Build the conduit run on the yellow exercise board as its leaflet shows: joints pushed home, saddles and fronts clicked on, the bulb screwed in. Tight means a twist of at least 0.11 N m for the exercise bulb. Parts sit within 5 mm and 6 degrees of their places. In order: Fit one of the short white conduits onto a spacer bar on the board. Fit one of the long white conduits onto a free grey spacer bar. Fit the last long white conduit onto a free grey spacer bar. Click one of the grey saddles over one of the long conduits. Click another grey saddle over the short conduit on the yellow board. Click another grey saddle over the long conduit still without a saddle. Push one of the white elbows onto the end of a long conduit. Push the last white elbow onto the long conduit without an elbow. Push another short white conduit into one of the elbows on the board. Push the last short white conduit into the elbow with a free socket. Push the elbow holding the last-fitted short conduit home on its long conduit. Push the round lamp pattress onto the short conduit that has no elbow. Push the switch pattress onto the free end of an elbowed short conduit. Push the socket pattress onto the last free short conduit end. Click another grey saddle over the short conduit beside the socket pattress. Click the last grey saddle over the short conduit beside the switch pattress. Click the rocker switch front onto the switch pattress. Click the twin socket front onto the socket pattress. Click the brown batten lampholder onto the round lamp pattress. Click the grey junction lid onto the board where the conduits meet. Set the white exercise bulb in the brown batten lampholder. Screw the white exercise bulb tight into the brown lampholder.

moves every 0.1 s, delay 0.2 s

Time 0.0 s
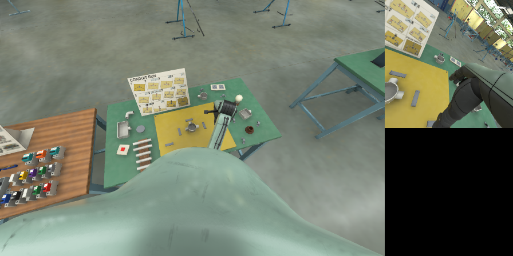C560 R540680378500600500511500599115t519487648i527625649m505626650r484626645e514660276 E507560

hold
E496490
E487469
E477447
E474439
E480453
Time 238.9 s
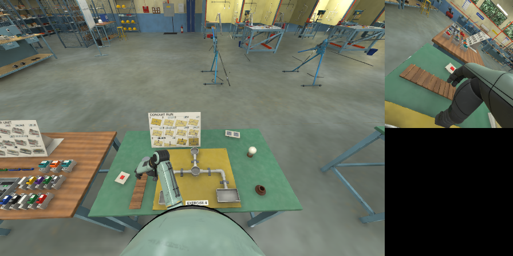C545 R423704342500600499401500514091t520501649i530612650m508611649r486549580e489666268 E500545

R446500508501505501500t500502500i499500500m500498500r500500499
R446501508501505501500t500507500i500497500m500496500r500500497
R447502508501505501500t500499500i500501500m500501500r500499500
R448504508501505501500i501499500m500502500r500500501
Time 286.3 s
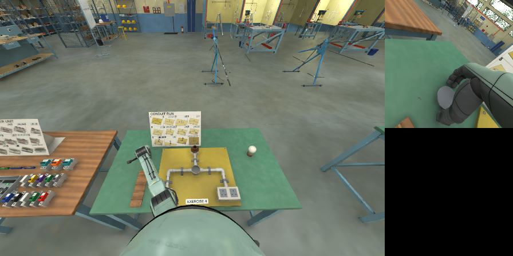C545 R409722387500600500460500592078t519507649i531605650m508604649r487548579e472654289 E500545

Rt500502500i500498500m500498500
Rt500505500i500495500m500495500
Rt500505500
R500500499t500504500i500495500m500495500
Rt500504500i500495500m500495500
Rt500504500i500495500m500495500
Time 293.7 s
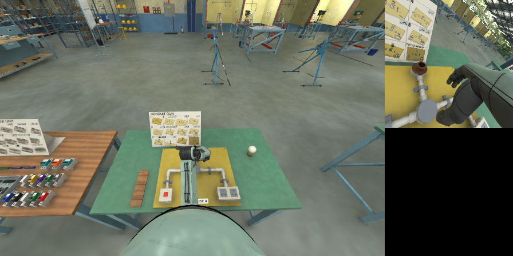C545 R518688366500600499571500571079t519507648i531605649m508605649r487549579e501668264 E500545

R552497517500502500500
R552499517500502499500
R552500518501502499500
R553500518
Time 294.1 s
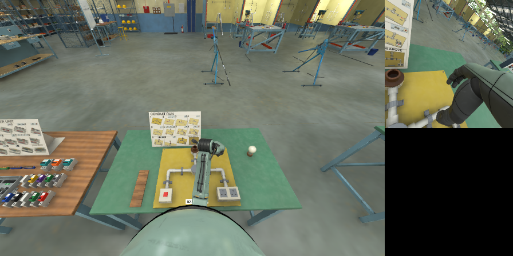C545 R541686374499600499573501569079t519507648i531605649m508605649r487549580e507665274 E500545

R553500518501502499500
R552500518
R552500518501502499500
R552500517
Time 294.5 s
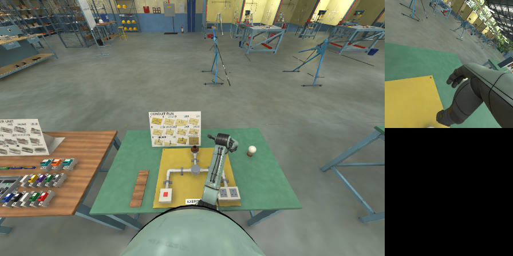C545 R564686383499600499574501567079t519507648i531604649m508605649r487549580e517660284 E500545

R552500517501502499500
R552500518
R552500518501502499500
R552500518
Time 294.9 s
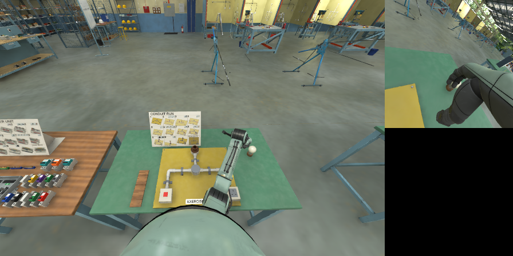C545 R588686390499600499576501566079t519507648i531604649m508605649r487549580e529651295 E500545

R551501517501502499500
R544505515
R536509513501501499500
R527512510
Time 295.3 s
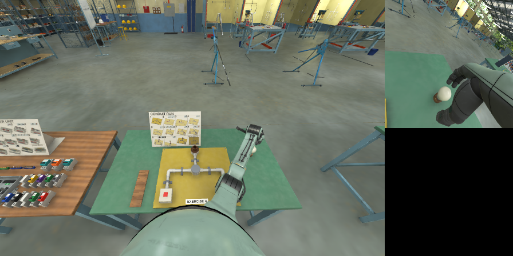C545 R609687398499600499577502564078t519507648i531604649m508605649r487549580e542639304 E500545

R514515506501501499500
R504515502
R499509501
hold
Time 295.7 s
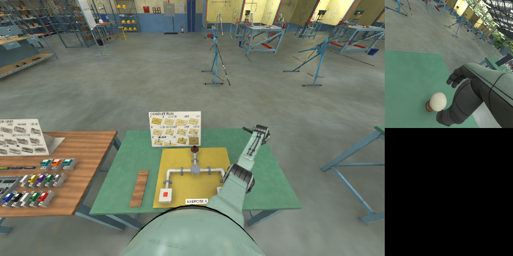C545 R617693400499600499578501563078t519507648i531604649m508605649r487549580e547631308 E500545

hold
hold
R500508500500500499500t500504500i500496500m500497500
R501516500501500499500i500497500m500499500
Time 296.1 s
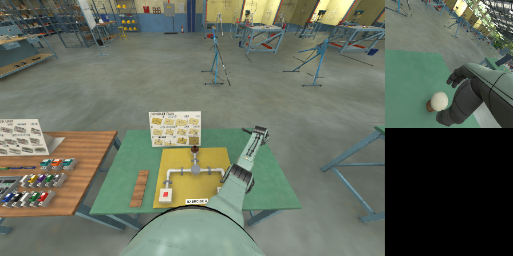C545 R617694401500600500578501563078t519507648i531604649m508605649r487549580e547632308 E500545

R500521500t501511500i500494500m500495500r500500498
R500522500t500502500i500499500m500498500r500499500
R500519500t500506500i500497500m500497500r500500499
R500514500t500497500i500501500m500500501r500500501
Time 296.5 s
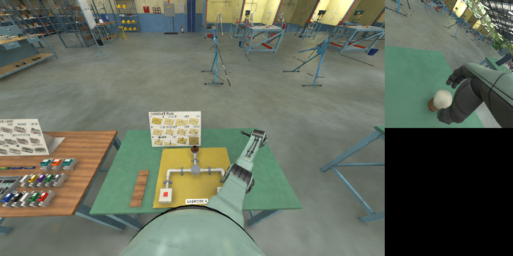C545 R617702401500600500578500563066t520515649i531599650m508601649r487548579e548631309 E500545

R499508500
hold
Rt500498500
hold
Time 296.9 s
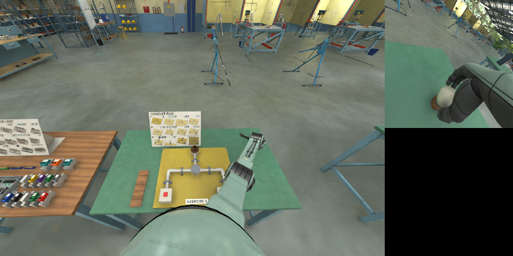C545 R617706401500600500578499563069t520512649i531600650m508601650r487548580e548630309 E500545

Rt500502500i500498500m500498499
Rt500505500i500494500m500495499
Rm500495500
Rt500505500i500495500m500495500
Rt500504500i500495500m500495500
Rt500504500m500495500
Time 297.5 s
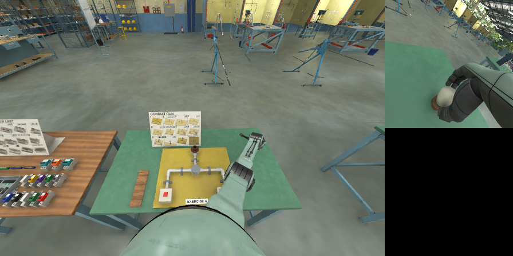C545 R617706401500600500578499563059t520517649i531594650m508596650r487548580e548630309 E500545

Rt500504500i500496500m500495500
Rt500504500i500496500m500495500
Rt500499500i500496500m500501500
Rt500503500i500500501m500499500
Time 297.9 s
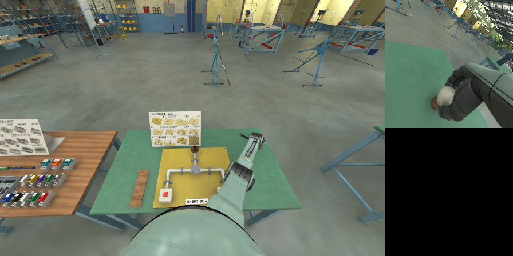C545 R617706401500600500578499563052t520519649i531590650m508591650r487548580e548630309 E500545

Rt500508499i500499500m500497499r500500498
Rt501514498i499496499m500494498r500500496
hold
Rt500513498i499493499m500492499r500500496
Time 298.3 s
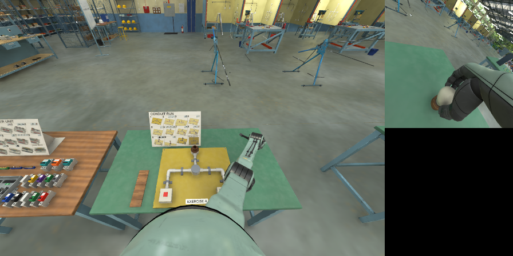C545 R617706401500600500578499563050t520521649i531590650m508591650r487548578e548630309 E500545

Rr500500497
Rr500500497
Rr500501497
hold
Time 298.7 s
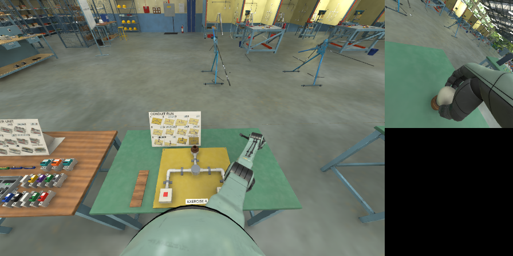C545 R617706401500600500578499563050t520521649i530589650m508590650r487549573e548630309 E500545

R500499500i500494499m500493498r500501497
R500496500
R500489500r500501497
R500480500500499500500
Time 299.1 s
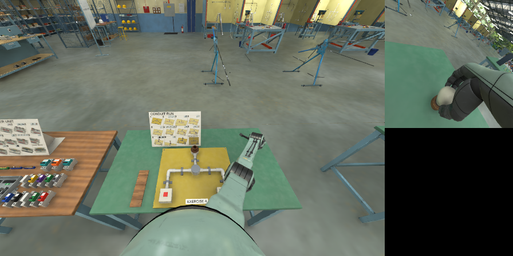C545 R617706401500600500578499563049t520521649i531589650m508590650r487550570e548630309 E500545

R500465500500493500500
R499454500500486500500t501513498r500501499
R489452500500479500500
R477458500499475500500
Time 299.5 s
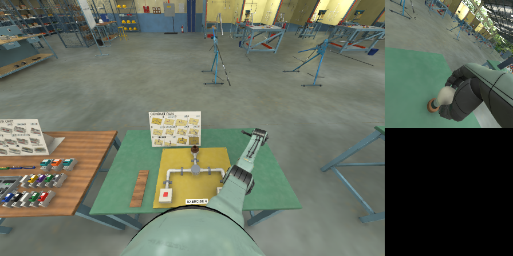C545 R617694401501600501573499568049t520521649i531589650m508590650r487551568e547632307 E500545

R463471501499473500500
R450483503500472501500
R441491503500472501500
R437494503499472501500
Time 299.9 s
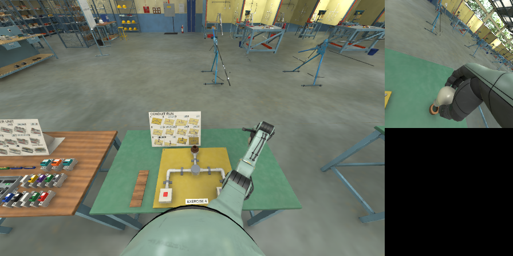C545 R602678401502600501538498593049t520521649i531589650m508590650r487551567e544639303 E500545

R436498502499473502500
R436500503500473502500
R435501503500473501500
R435500503499474501500
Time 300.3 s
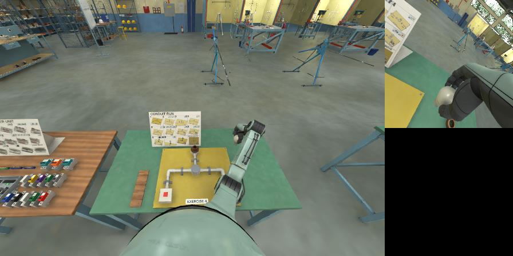C545 R574676402501600502497499600049t520521649i531589650m508590650r487551567e536644301 E500545

R434500503499474501500
R435500503499473502500
R435501502499473502500
R435501503500474501500
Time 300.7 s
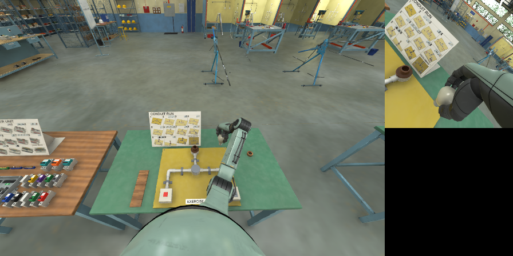C545 R546676403501600501459499591049t520521649i531589650m508590650r487551567e529646303 E500545

R435501503500474501500
R436502503499474501500
R444506503499475501500
R456510502500478501500
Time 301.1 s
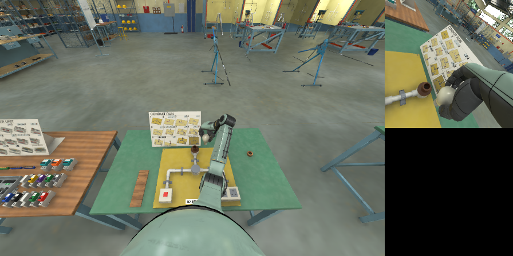C545 R518677404500600501427500568049t520521649i531589650m508590650r487551567e520645308 E500545

R474513501500485501500
R489513500500492501500
R497508500500496501500
R499503500
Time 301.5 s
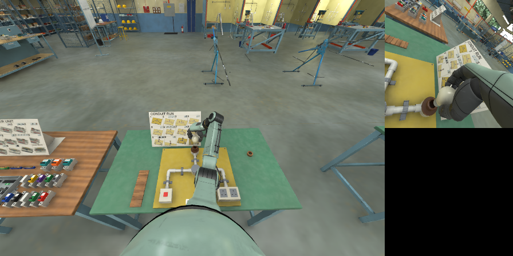C545 R505682404500600501413500548049t520521649i531589650m508590650r487551567e516642311 E500545

hold
hold
R500508498
R501515497501500500500
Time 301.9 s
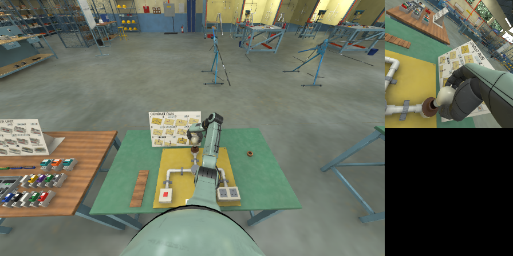C545 R505683404499600501412499547049t520521649i531589650m508590650r487551567e516642312 E500545

R501516498
R500513500
R500510500
R500508500
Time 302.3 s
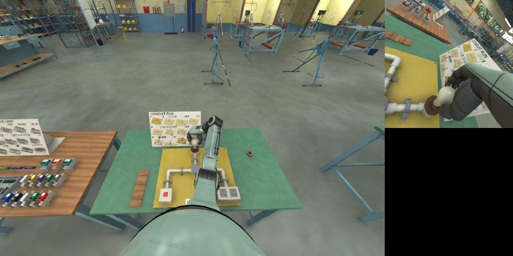C545 R505689404499600501412499547049t520521649i531589650m508590650r487551567e516644310 E500545

R500504500
hold
R500503500
hold
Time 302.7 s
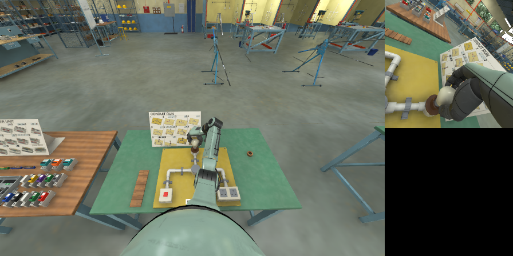C545 R505691404499600502412499547049t520521648i531589650m508590650r487551567e516644310 E500545

hold
R500503499500511500500
R500503499500522500500
R500503499500529500500
R500503499500534500500
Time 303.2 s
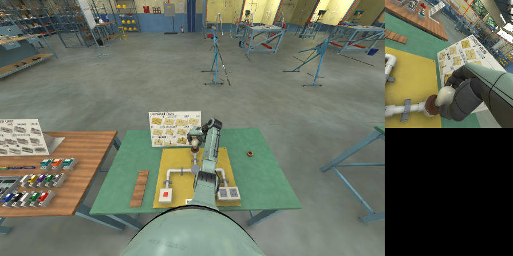C545 R505691404500600502421498561049t520521648i531589650m508590650r487551567e515648306 E500545

R500503499500536500500
R500503499500536500500
R500503499500535500500
R500503498500534500500
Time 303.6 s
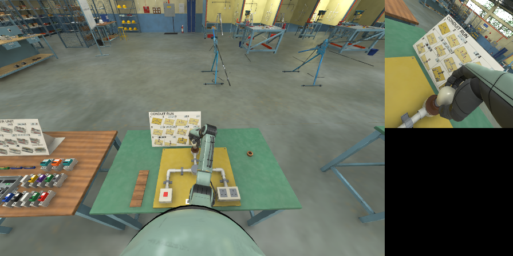C545 R505691404500600502462498592049t520521648i531589650m508590650r487551567e509656295 E500545

R500503498500533499500
R500503499500534499500
R499503499500534499500
R499503498499534499500
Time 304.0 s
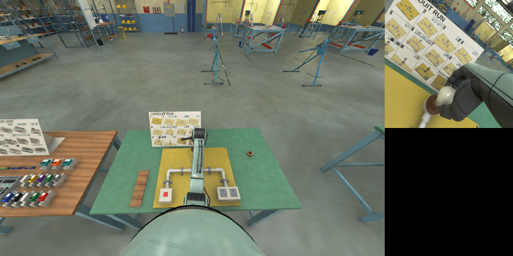C545 R505691404501600502512498599049t520521648i531589650m508590650r487551567e503659290 E500545

R499503498499534500500
R499503499500534500500
R500503499499536499500
R499503499499537499500
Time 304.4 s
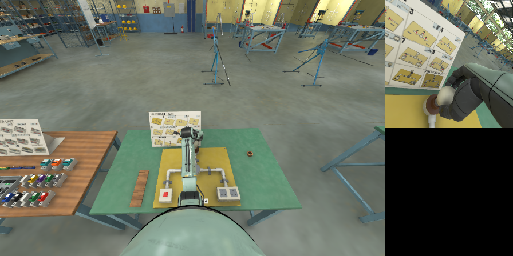C545 R505691404501600502559498581049t520521648i531589650m508590650r487551567e497657293 E500545

R499503499499539500500
R499503499499540500500
R499503499499539499500
R499502499498535499500
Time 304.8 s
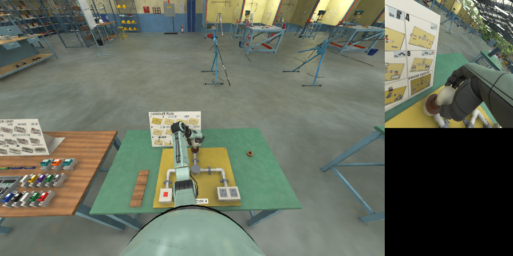C545 R505691404501600501594499535049t520521648i531589650m508590650r487551567e491649305 E500545

R499502499498532500500
R499503499499531500500
R500503499499528500500
R500502499499524501500
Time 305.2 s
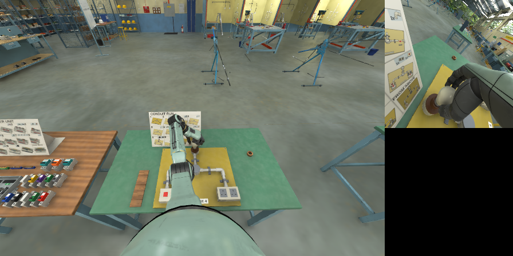C545 R504691404502600500599498485049t520521648i531589650m508590650r487551567e487634320 E500545

R500502499499514500500
R500502499499505500500
hold
hold
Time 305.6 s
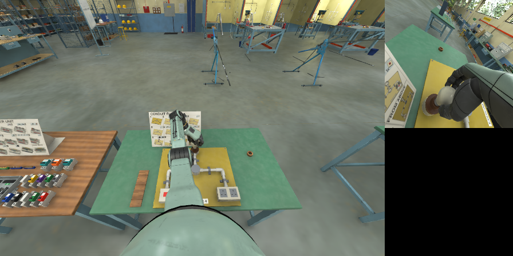C545 R504691403501600499593498463049t520521648i531589650m508590650r487551567e487624327 E500545

R500500500500500500500
hold
hold
hold
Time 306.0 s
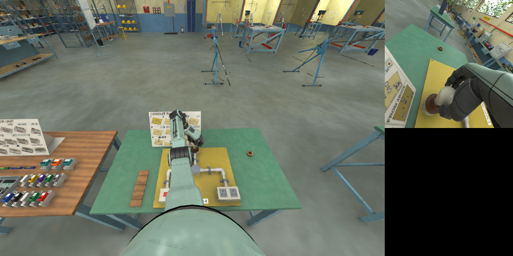C545 R504691404501600499593499463049t520521648i531589650m508590650r487551567e487624327 E500545

hold
R500500500
hold
Rt502513499i498493499
hold
Rt501507499i499496499m500496499
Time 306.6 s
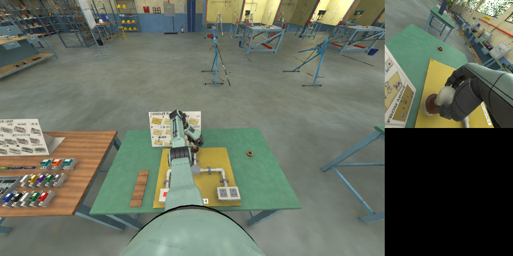C545 R504691404501600499593499463049t520521648i531589650m508590650r487551567e487624327 E500545

R500502498500499500500t499501500i501500500m501500500
R500503498t499500500i501501500m500501500
R499503499500499500500t499500500m500501500
Rt500500499i500501500m500501500
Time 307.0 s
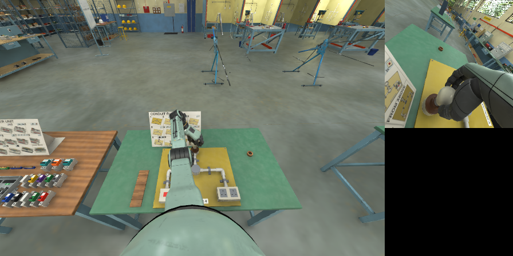C545 R504691403501600499593499464052t521520649i531590650m508591650r487551567e487625327 E500545

R500500500500498500500t500499500i500502500m500502500
R500499500500494500500t500495500i500505500m500505500
R500500499500487501500t499493500i500507500m500506500r500498505
R501500499500480502500t499495500i499506500m500505500r500497508
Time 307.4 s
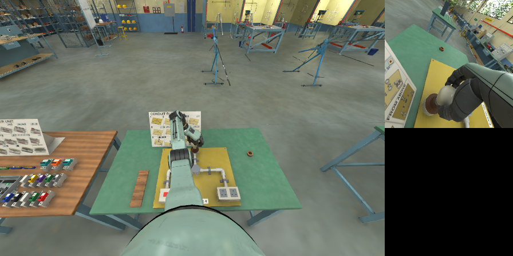C545 R504691403501600499595499468056t520518649i532593650m508594650r487551567e487628325 E500545

R501500499501474502500r500498509
R501500500501472502500r500499507
R501500500500470502500t500501500
R502500501500467502500t500501500r500500503
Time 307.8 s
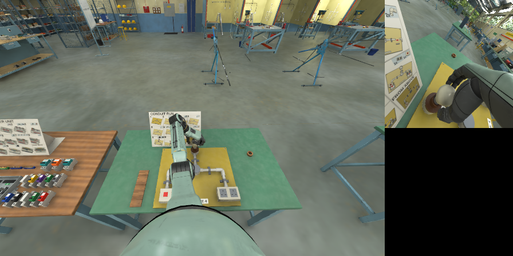C545 R504691403498600499600502505066t520513649i531598650m508598650r487548577e489641314 E500545

R501501500500464503500
R501501500499462503500
R501500501499463502500
R500500501499463503500
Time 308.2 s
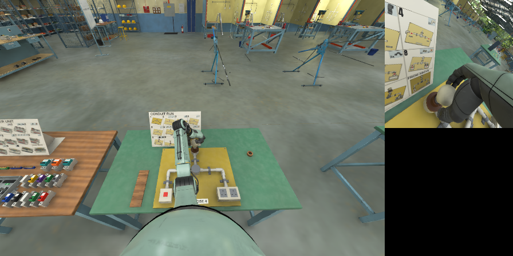C545 R505691403496600495583506556066t520514649i531598650m508599650r487548580e494651302 E500545

R500500501498463503500
R500500502498464502500
R500501501498465502500
R500501501498464502500
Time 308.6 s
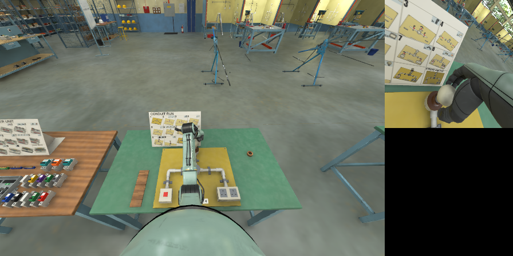C545 R505691403497599490540510591066t520514649i531598650m508599650r487548580e500655297 E500545

R499500501497464501500
R499499501497465501500
R499500501497464501500
R499500501497463501500
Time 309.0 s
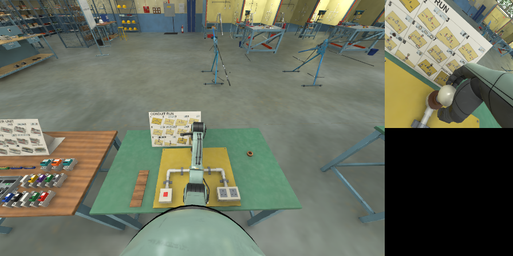C545 R505691403504599486487514598066t520514649i531598650m508599650r487548580e505653300 E500545

R498500500497463500500
R498500500497463499500
R498500500497461499500
R498499500497460499500
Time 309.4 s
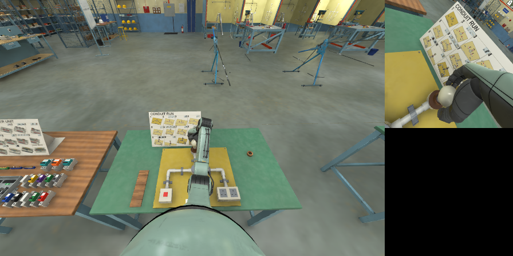C545 R504691404513598487436519574066t520514649i531598650m508599650r487548580e509646308 E500545

R499499499498460498500
R499499498498461497500
R498500498499460497500
R498499498499459497500
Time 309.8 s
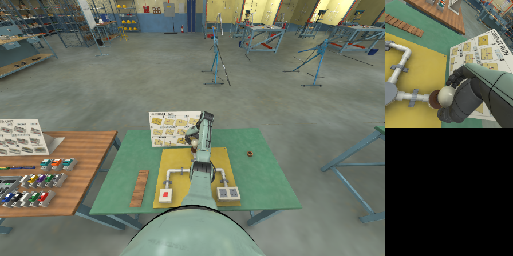C545 R504691403523597495406524524066t520514649i531598650m508599650r487548580e511635319 E500545

R499499497500459497500
R500499497501459497500
R501500497501459497500
R501499497501459497500
